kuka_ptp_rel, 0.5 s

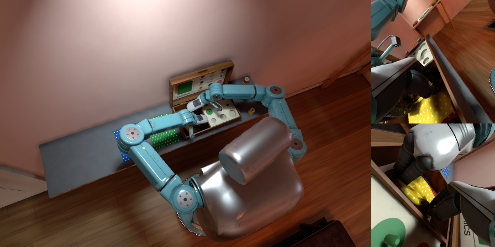R joints 84 30 -88 95 83 -47 -32, 515 -18 34, 23 0 -97, -1 100 0, 0, tips 17 40 123, 17 54 123, 7 45 63. L joints 103 25 -113 111 80 -32 6, 406 -21 38, 0 0 -100, -11 99 0, 0, tips 15 -36 124, 17 -51 125, 6 -45 64. Torso joints 253. Base. Camera 74 317 1136, 32 -23 -92, -40 -91 9

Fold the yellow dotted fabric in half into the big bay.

R: PTP_REL {A1 0.30, A2 1.66, A3 0.49, A4 1.15, A5 0.90, A6 -0.55, A7 -0.77}
L: PTP_REL {A1 0.19, A2 -1.41, A3 0.76, A4 -0.67, A5 0.20, A6 -0.62, A7 0.89}
